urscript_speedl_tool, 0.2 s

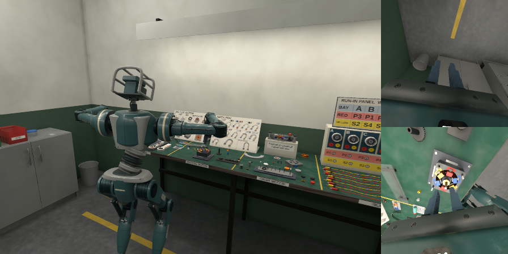R 121 485 1528, -16 98 11, 7 13 -99, 25. L -819 482 1857, -22 96 15, -48 3 -87, 22. Base. Camera 611, 0 23 97, 100 -2 0

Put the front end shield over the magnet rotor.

speedl(in_tool([0.000, 0.000, 0.000, 0.00, 0.00, 0.00]), a=5) # right
rq_move(197) # right
speedl(in_tool([0.000, 0.000, 0.000, 0.00, 0.00, 0.00]), a=5) # left
rq_move(204) # left
set_base([0.005, -0.025, 0.00])
